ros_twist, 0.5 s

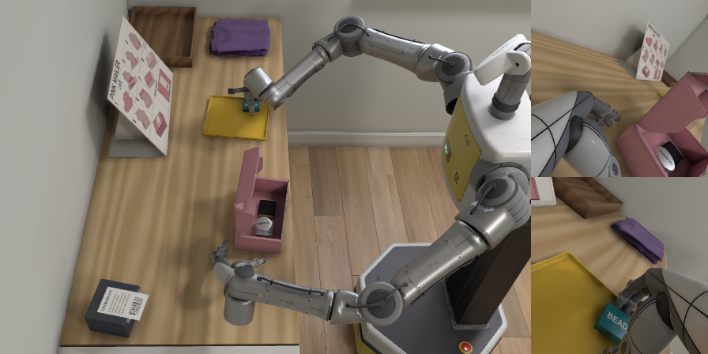R 687 -483 805, 0 0 -100, 4 -100 0, 54, tips 13 16 134, 25 86 135, 7 86 135, -12 86 131. L 719 165 842, -50 -76 -41, -86 48 16, 103, tips 9 8 134, 25 -111 135, 6 -111 135, -12 -111 132. Base. Camera 727 1115 2292, -4 -65 -76, -100 3 3

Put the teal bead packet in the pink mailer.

right_twist: {linear: {x: 0.000, y: 0.001, z: -0.005}, angular: {x: 0.00, y: 0.00, z: 0.00}}
right_gripper: {position: 0.054}
right_thumb: {thumb_x: 0.000, thumb_y: 0.000, thumb_z: 0.000}
right_index: {index_x: 0.000, index_y: 0.000, index_z: 0.000}
right_middle: {middle_x: 0.000, middle_y: 0.000, middle_z: 0.000}
right_ring: {ring_x: 0.000, ring_y: 0.000, ring_z: 0.000}
left_twist: {linear: {x: 0.000, y: 0.000, z: 0.000}, angular: {x: 0.00, y: 0.00, z: 0.00}}
left_gripper: {position: 0.102}
left_thumb: {thumb_x: 0.000, thumb_y: 0.000, thumb_z: 0.000}
left_index: {index_x: 0.000, index_y: 0.000, index_z: 0.000}
left_middle: {middle_x: 0.000, middle_y: 0.000, middle_z: 0.000}
left_ring: {ring_x: 0.000, ring_y: 0.000, ring_z: 0.000}
cmd_vel: {linear: {x: 0.000, y: 0.000}, angular: {z: 0.000}}
